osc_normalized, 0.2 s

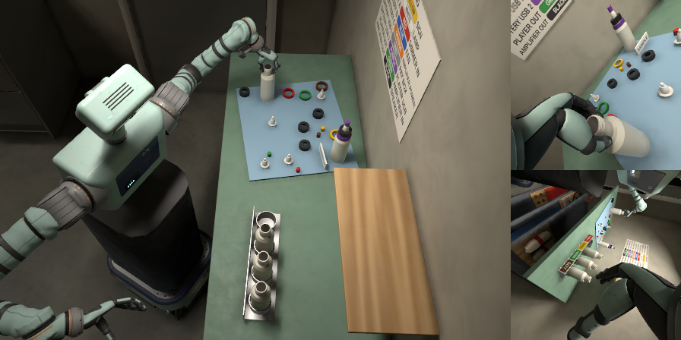R 405 -376 247, 84 9 -53, -10 99 0, 81, tips 13 -10 103, 18 89 104, 3 90 105. L 185 665 159, -1 0 -100, -90 -43 1, 27, tips 13 -18 104, 20 -57 105, 5 -58 105. Base. Camera 792 -420 1306, -29 47 -83, 85 53 0

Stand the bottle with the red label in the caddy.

[0.000, 0.000, 0.000, 0.000, 0.000, 0.000, -1.00, 0.000, 0.000, 0.000, 0.000, 0.000, 0.000, 0.000, 0.000, 0.000, 0.022, 0.011, 0.106, -0.005, -0.018, -0.122, 0.70, 0.000, 0.000, 0.000, 0.000, 0.000, 0.000, 0.000, 0.000, 0.000, 0.000, 0.000, 0.000]
